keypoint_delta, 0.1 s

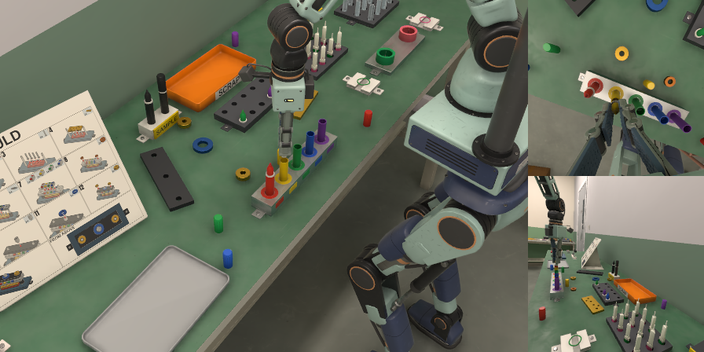R 51 915 1024, 0 100 0, -4 0 100, 13. Base. Camera 1051, 1 70 71, 100 -1 0

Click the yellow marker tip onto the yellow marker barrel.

R500505500500500506500500494 B500500500
